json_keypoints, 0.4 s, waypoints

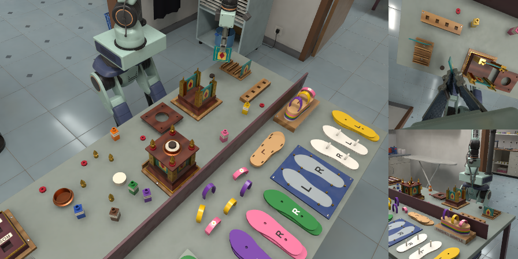R 385 243 1017, 0 1 -100, 55 -83 0, 3. Base. Camera 1030 -713 1746, -41 52 -75, 73 68 6
{"arm": {"points": [385.3, 242.5, 1137.3, 379.1, 252.7, 1017.4, 391.8, 233.5, 1017.3]}, "base": [0.0, 0.0, 0.000]}

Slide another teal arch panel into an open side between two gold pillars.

{"arm": {"points": [385.1, 150.4, 1149.1, 384.5, 160.8, 1029.1, 386.3, 140.9, 1029.1]}, "base": [-0.1, -0.2, 0.000]}
